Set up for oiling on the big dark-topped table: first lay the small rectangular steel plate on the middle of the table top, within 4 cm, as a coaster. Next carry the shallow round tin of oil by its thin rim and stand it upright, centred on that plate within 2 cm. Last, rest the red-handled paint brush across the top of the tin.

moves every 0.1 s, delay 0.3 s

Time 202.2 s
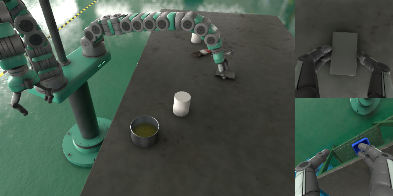C542 R397629383500600500563499578071t500456645i512544647m488544647e363540433 L613673498546588485463503407062t500541645i512461647m488462646e523610533

Lm500497500
hold
Lm500497500
L500500500m500497500
L500499500
L500498500t500503500i500498500m500495501
Lm500498501
Lt500502500m500500501
Lm500502500
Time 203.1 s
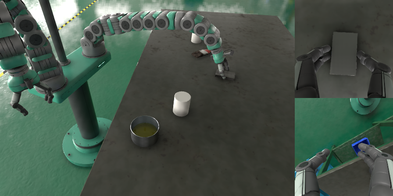C542 R397629383500600500563499578071t500456645i512544647m488544647e363540433 L613673498546587484463503407067t500542645i512459647m488457646e523609533

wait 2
L499492501
L496484501t500497500i500503500m500503500
L490473498501502501500t500491500i500508500m500508500
L482468493502505501500t500488500i500512500m500512500
L471470483503509502500t500488500i500512500m500512500
